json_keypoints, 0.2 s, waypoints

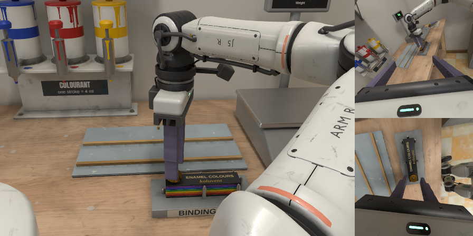R 467 -356 90, 0 0 -100, -87 49 0, 45. L 362 15 279, 39 -84 -38, -91 -29 -30, 128. Camera -45 -192 458, 85 -28 -44, -31 -95 1
{"right": {"points": [466.7, -355.9, 209.9, 495.2, -371.5, 89.9, 438.2, -339.6, 90.0]}, "left": {"points": [315.1, 115.3, 324.7, 294.3, -6.6, 257.0, 429.2, 35.8, 300.8]}}

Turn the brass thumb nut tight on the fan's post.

{"right": {"points": [457.4, -352.8, 249.9, 485.7, -368.4, 129.8, 428.7, -336.6, 130.0]}, "left": {"points": [315.1, 115.5, 324.9, 294.2, -6.4, 257.3, 429.1, 36.0, 301.0]}}
